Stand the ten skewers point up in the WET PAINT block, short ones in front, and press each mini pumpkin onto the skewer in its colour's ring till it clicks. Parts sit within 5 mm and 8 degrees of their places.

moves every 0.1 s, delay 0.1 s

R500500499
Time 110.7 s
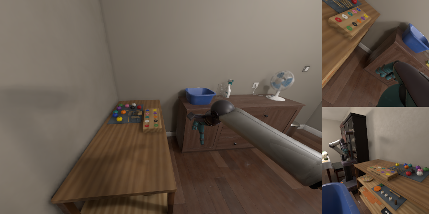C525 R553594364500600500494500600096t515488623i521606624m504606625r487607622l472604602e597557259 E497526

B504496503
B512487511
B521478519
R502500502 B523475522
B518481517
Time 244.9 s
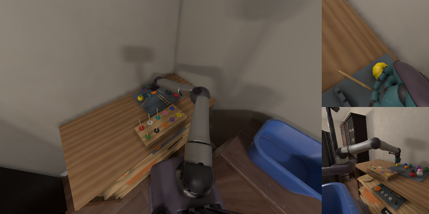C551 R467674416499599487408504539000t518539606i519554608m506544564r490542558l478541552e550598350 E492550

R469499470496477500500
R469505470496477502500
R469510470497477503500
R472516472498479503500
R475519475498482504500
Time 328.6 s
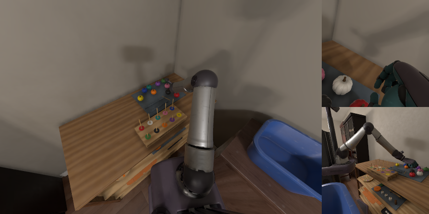C551 R538668439499595532567477570002t518534607i518559608m506543574r490540566l478539560e543568339 E492550

R446536480480491504500
R455530484485491504500
R466523488489493504500
R479514493
R490506496497498502500
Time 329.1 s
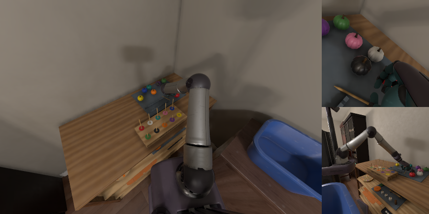C551 R519681432493599508560498580002t518534607i518559608m506543574r490540566l478539560e542575343 E492550

hold
hold
hold
R500506500
R499512500
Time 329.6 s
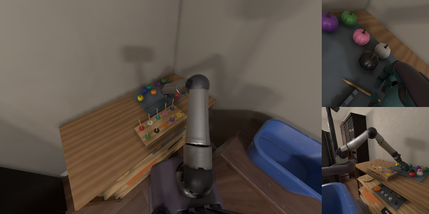C551 R517682431492599507559500581002t518534607i518559608m506543574r490540566l478539560e542576343 E492550

R498516500
R499515500500500500500
R499513500
R500511500
R500507500
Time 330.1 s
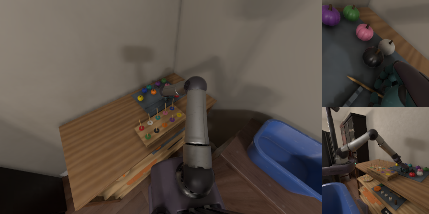C551 R517688432492599506559500581002t518534607i518559608m506543574r490540566l478539560e540580345 E492550

hold
R500502499
hold
Rt500504500i501495500
hold
hold
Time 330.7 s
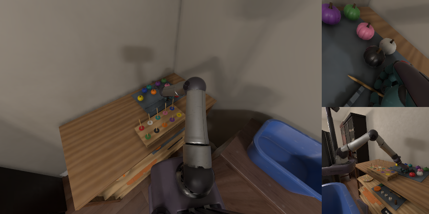C551 R517689432492599507559500581000t518537606i519556608m506543574r490540566l478539560e540580346 E492550

Rt500503500i500495500
hold
Rt500497500i499500500
Rt500500498i500498498m500500499r500500499l501500499
Rt501501498i501497498m500500497r500500497l501500497
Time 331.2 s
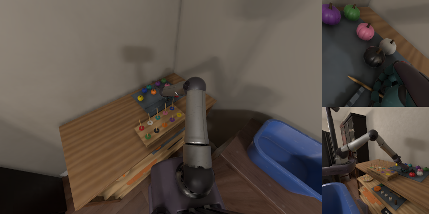C551 R517689432492599507559500581000t518537606i519553607m506543574r490540566l479539560e540580346 E492550

R500500498t500502499
R500497498t500503499m500500497r500500497l501500497
R500492498i500497499m500500497r500500497l501500497
R500487499m500500497r500500497
R501482499i500496498m500500497r500500497l500500498
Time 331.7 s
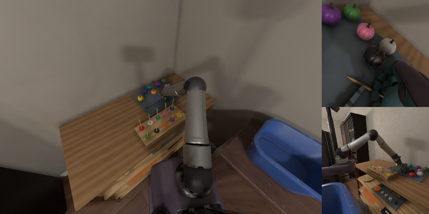C551 R516687432492599506559500581000t518538605i519553608m506543569r490540561l479539555e541579345 E492550

R501481499m500500497r500501497l500501498
R501483499m500500497
hold
Rm500501498r500501499l500501499
hold
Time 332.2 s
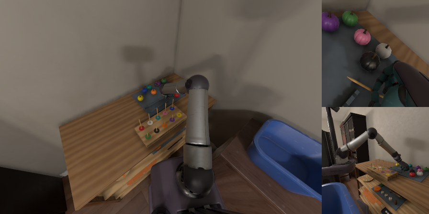C551 R517682432492599506559500581000t518537606i519552608m506544565r490541559l479540553e542576344 E492550

hold
R491493497499502501500r499501499
R481487493499505502500
R465482487499510504500
R454482480499514505500
R446485474499517505500
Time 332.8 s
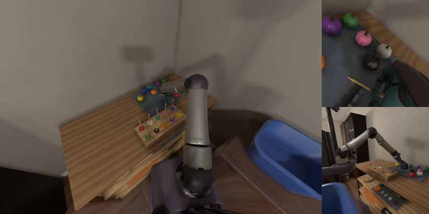C551 R510678429489599506564502577000t518537606i519552608m506544565r490542558l478541552e538574343 E492550

R441488470498519505500
R441491466498519504500
R442494463498520503500
R444497459499520502500
R445500456500520501500
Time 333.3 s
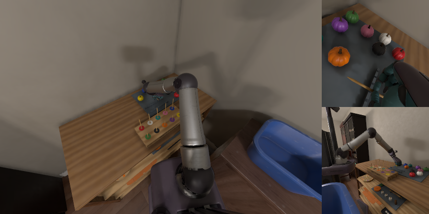C551 R487674417485599508581508558000t518537606i519552608m506544565r490542558l478541552e524573341 E492550

R448503453500520500500e456506493
R450505451500520500500e456507492
R454507448501520498500
R456510447501519497500
R461513447502518496500
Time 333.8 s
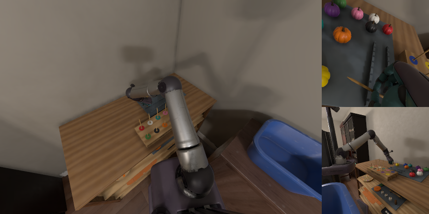C551 R467676399488599512594507533000t518537606i519552608m506544565r490542558l478541552e507575338 E492550

R466516449502516496500
R474516457502513496500
R481516466502510497500
R487516475501507497500
R491515482501505498500
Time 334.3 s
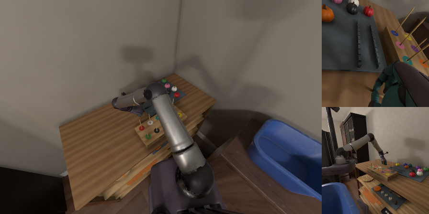C551 R455682381496599517599501515000t518537606i519552608m506544565r490542558l478541552e495581335 E492550

R495511488
hold
R500502497500501500500
R501500499
hold
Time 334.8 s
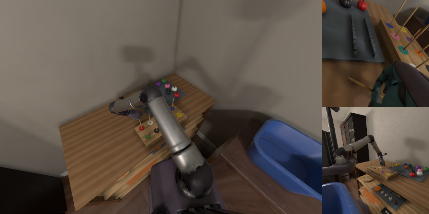C551 R453686378498598517599500511000t518537606i519552608m506544565r490542558l478541552e492584335 E492550

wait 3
R502499500
hold
hold
R501504499
R501510498
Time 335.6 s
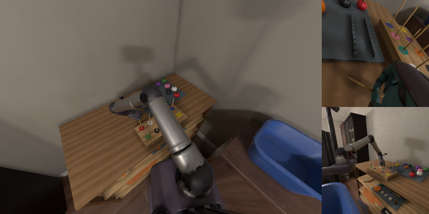C551 R453686378498599517599500511000t518537606i519552608m506544565r490542558l478541552e492584335 E492550

R501513498
R501512499
hold
hold
hold
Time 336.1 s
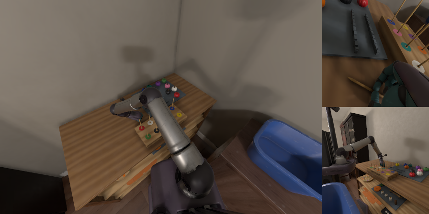C551 R454691378498599517599500511000t518537606i519552608m506544565r490542558l478541552e491587335 E492550

hold
Rt500501500i500498499
Rt501500500i500499500
Rt500498500i500502500
Rt500496501i500504500
Rt500496500
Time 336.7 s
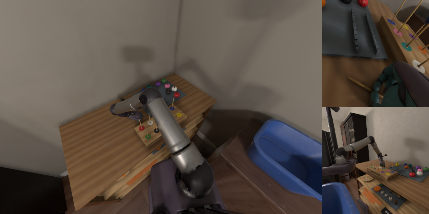C551 R453691378498599517599500511000t518536606i519554608m506544565r490542558l478541552e491587335 E492550

Rt500499500i499505500m500499503r500498503l500499503
Rm500500506r501497504l500499504
Rm500500506r500499506l500499503
Rm500500502r500500504l500500502
Rm500500502r500501503l500500502
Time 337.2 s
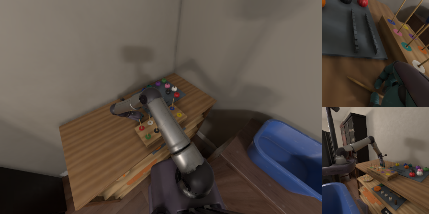C551 R453691378498599517599500511002t518535606i518559608m507544570r490540563l478540556e491587335 E492550

Rm500500502r500500502
Rr500500502l501500502
Rm500500502
Rm500500502
Rl500499501
R501493499500497500500
R501488500500494500500
R501483500500487500500
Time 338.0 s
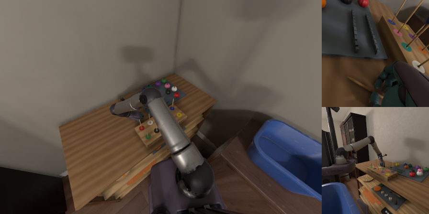C551 R453689378498599517599500513002t518535606i518559608m507544574r490540566l478539559e492585335 E492550

R502484500500481500500
R502485501500474499500
R502486501501469499500
R501488502501466499500
R501489502500465499500
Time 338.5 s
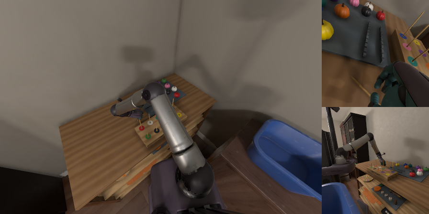C551 R453684378493598516589499546002t518535606i518559608m507544574r490540566l478539559e496576333 E492550

R501491503500464499500
R501493503500464499500
R501494503500464499500
R501495503501465499500e517481494
R501496503501465499500
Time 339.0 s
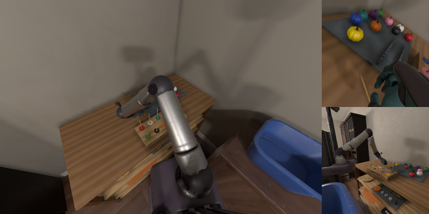C551 R453681380488599511557497582002t518535606i518559608m507544574r490540566l478539559e504567331 E492550

R501497503500465499500
R501497503500465499500
R501497504500465499500
R501498504500465499500
R501499504500464499500
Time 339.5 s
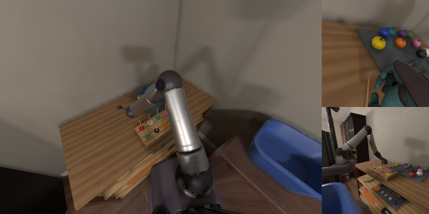C551 R453680381486599505512497599002t518535606i518559608m507544574r490540566l478539559e512562330 E492550

R501499505500464499500
R501500505500464499500
R501499505501465499500
R501500505501465500500
R501500505500465500500
